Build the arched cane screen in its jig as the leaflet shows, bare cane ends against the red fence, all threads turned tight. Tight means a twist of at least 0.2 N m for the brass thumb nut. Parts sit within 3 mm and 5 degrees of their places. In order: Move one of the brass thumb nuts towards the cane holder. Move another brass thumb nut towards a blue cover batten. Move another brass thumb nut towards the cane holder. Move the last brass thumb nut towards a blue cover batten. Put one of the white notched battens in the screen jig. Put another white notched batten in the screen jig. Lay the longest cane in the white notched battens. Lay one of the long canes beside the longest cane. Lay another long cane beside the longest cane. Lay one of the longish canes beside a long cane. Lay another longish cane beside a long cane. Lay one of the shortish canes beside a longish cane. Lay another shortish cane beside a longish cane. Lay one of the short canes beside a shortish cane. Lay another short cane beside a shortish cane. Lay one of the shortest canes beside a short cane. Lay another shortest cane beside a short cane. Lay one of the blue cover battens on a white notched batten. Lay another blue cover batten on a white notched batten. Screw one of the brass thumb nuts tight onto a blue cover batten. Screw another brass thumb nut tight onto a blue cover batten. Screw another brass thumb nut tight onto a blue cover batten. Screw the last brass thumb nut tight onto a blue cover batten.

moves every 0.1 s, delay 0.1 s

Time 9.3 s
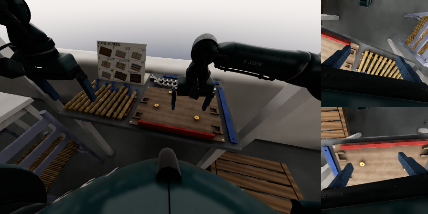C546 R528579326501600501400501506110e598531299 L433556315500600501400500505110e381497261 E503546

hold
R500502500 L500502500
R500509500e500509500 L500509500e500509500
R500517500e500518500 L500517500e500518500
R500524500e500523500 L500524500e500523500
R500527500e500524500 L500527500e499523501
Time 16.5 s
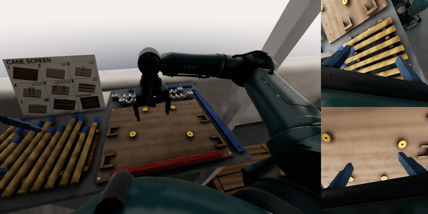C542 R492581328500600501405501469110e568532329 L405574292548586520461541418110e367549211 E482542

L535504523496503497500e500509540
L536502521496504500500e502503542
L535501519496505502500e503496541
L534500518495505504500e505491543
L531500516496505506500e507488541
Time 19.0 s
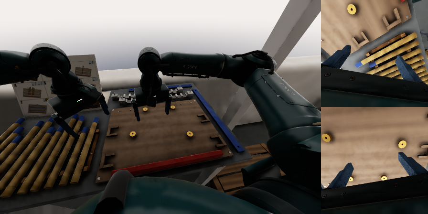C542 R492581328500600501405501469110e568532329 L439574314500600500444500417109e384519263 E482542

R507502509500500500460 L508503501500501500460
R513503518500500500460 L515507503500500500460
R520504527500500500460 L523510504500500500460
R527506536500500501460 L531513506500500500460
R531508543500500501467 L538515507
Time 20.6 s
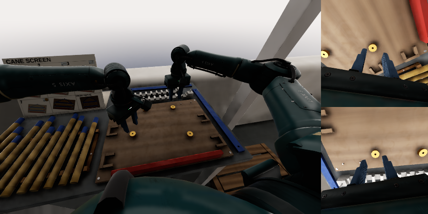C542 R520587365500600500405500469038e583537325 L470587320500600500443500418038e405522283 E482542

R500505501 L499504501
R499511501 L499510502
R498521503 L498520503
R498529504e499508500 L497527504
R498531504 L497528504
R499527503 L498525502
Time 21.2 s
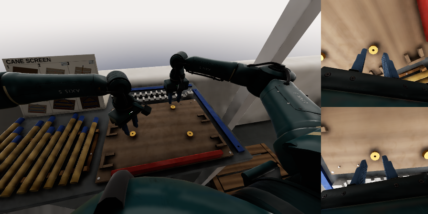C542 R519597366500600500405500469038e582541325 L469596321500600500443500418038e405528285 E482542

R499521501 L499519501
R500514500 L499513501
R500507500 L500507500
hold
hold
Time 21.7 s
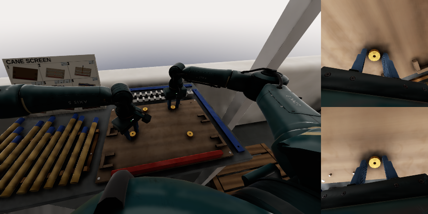C542 R519605367500600500405500469038e582544325 L469604322500600500443500418038e406531285 E482542

R500500500500500500462 L500500500500500500462
hold
hold
hold
hold
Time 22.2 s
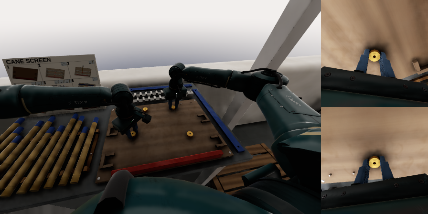C542 R519605367500600500405500469025e582544325 L469604322500600500443500418025e406531285 E482542

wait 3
R500494500 L500496500
R501488500 L500490500
R505478499501501500500 L498482499
R513473498500503500500 L494477497
R531478497500504500500 L481478490
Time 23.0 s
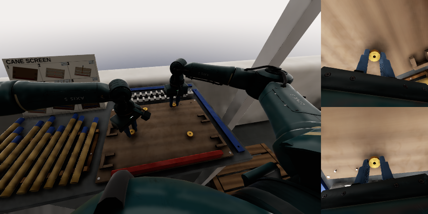C542 R521597366500600500404500471025e584541324 L468597321500600500443500418025e404528284 E482542

R548488497500504501500 L469483483
R558496495500505501500 L460492478
R557501495499505500500 L458501478e465499469
R552508496499505499500 L465512482e474503475
R544514497500505500500 L476518487
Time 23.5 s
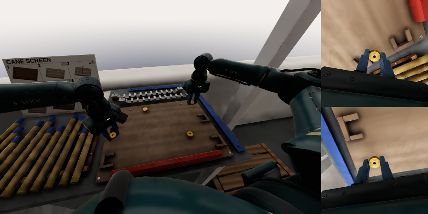C542 R549595364500600500402500479025e604540312 L449595311500600500443500418025e388526270 E482542

R527519498500506500500 L488520493
R510521499500505500500 L496518498
R501519500500504499500 L499515500
R500513501500503500513 L500510500500500499513
R500506500500502500500
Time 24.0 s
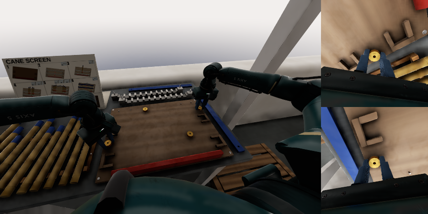C542 R556604364500600500401500488027e608543308 L446603310500600500443500418027e386530268 E482542

L500501500
hold
hold
hold
R500494500 L500495500
R500486500 L500487500
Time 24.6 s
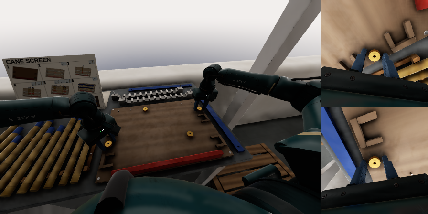C542 R556604363500600500401500488038e608543308 L446603310501600500443500418038e385530268 E482542

R500473498 L502475502
R501463494e504487497 L505467507
R503462485 L512465521
R505468478 L521470535500500501500
R505482478 L528482546
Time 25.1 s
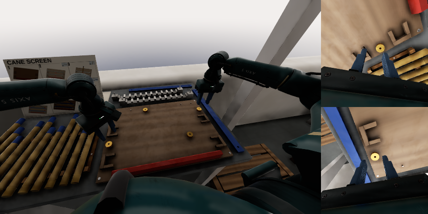C542 R557588358500600501401500488038e611539305 L451588318500600500443500418038e391524273 E482542

R504492484 L531494550
R502499491 L532500552
R500500497 L533501553
L532501553
L531501552
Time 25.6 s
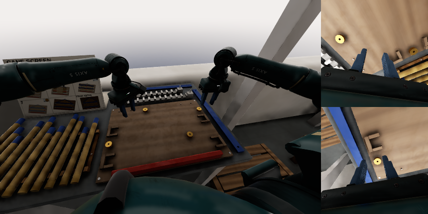C542 R558586354500600501401500488038e613538302 L466586342500600499443499418038e411526287 E482542

L527501546
L522502537
L515501526
L509501516
L504501508
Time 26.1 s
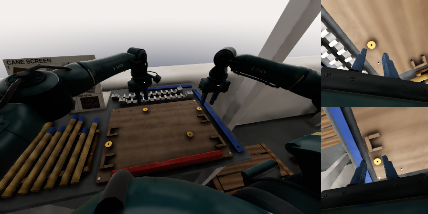C542 R558586354500600500401500489038e613538302 L478586362500600499443499418038e443532295 E482542

L501501503
hold
hold
L499505500
L499511500
L500522500
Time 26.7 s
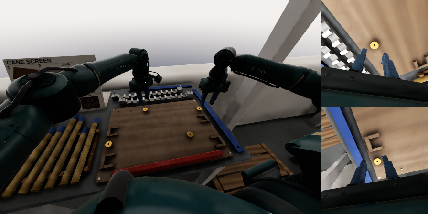C542 R558586354500600500401500488038e613538302 L479589362500600500443500418038e444533296 E482542

L500529500
L501530500
L500526500
L500520500
L500514500
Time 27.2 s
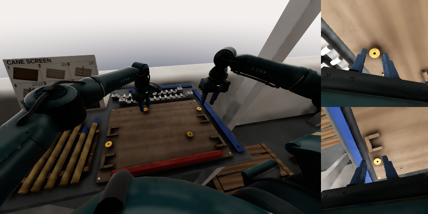C542 R558586354500600500401500489038e613538302 L479603362500600500443500418038e445540296 E482542

L500507500
hold
hold
L500500500500500500462
hold
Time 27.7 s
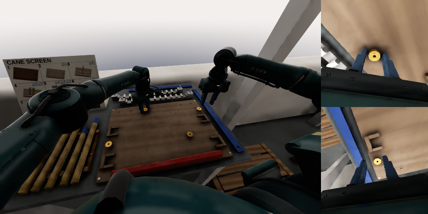C542 R558586354500600500401500489038e613538302 L479604362500600500443500418032e445541296 E482542

hold
hold
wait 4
L501500500
hold
hold
